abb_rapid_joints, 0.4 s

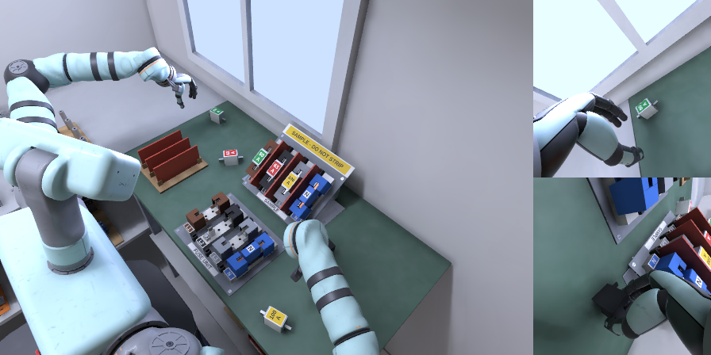R joints 74 72 -55 123 -144 81 140, 542 -208 39, 48 -44 -76, 31 90 -32, 22, tips 13 21 104, 18 56 105, 4 56 105. L joints 131 98 -113 107 -122 73 -141, 559 408 151, 1 1 -100, -94 -35 -2, 43, tips 12 -11 104, 18 -67 105, 3 -67 105. Torso joints 156. Base. Camera 145 -424 803, 44 49 -76, 74 -67 0
T_ROB_R: MoveAbsJ [73.6,72.1,-54.9,123.0,-144.2,80.7,140.0], vmax, fine, tool0;
T_ROB_R: g_MoveTo 22.4;
T_ROB_R: Set_thumb [13.0,21.0,104.2];
T_ROB_R: Set_index [17.8,55.6,105.1];
T_ROB_R: Set_middle [3.6,56.5,104.8];
T_ROB_L: MoveAbsJ [131.3,98.1,-113.2,106.8,-122.4,73.1,-141.4], vmax, fine, tool0;
T_ROB_L: g_MoveTo 43.4;
T_ROB_L: Set_thumb [12.3,-11.1,104.3];
T_ROB_L: Set_index [17.6,-67.1,105.4];
T_ROB_L: Set_middle [3.1,-67.1,105.3];
Set_torso [156.3];
Set_base [0.0,0.0,0.0];

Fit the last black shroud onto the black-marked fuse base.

T_ROB_R: MoveAbsJ [74.2,71.4,-55.0,123.1,-144.7,81.5,140.3], vmax, fine, tool0;
T_ROB_R: g_MoveTo 51.6;
T_ROB_R: Set_thumb [13.0,7.3,104.2];
T_ROB_R: Set_index [17.8,71.6,105.1];
T_ROB_R: Set_middle [3.6,71.4,104.8];
T_ROB_L: MoveAbsJ [121.4,83.6,-114.1,84.8,-107.5,55.7,-149.9], vmax, fine, tool0;
T_ROB_L: Set_thumb [12.3,-11.0,104.3];
T_ROB_L: Set_index [17.7,-66.9,105.4];
T_ROB_L: Set_middle [3.1,-66.9,105.3];
Set_torso [155.4];
Set_base [0.2,0.0,0.0];
